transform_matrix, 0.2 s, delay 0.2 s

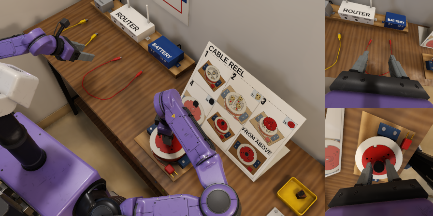R 415 -182 81, 0 0 -100, -96 -28 0, 39. L 474 257 193, 67 -17 -72, -25 -97 0, 59. Camera -13 -525 1089, 42 36 -83, 60 -80 -4
right matrix: 0.280 -0.960 0.001 0.415 -0.960 -0.280 0.004 -0.182 -0.003 -0.002 -1.000 0.081; gripper: 0.039
left matrix: 0.700 -0.246 0.671 0.474 -0.174 -0.969 -0.173 0.257 0.693 0.005 -0.721 0.193; gripper: 0.059

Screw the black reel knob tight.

right matrix: 0.974 -0.227 -0.004 0.415 -0.227 -0.974 0.002 -0.182 -0.004 -0.001 -1.000 0.080
left matrix: 0.700 -0.245 0.671 0.474 -0.174 -0.969 -0.173 0.257 0.693 0.005 -0.721 0.193
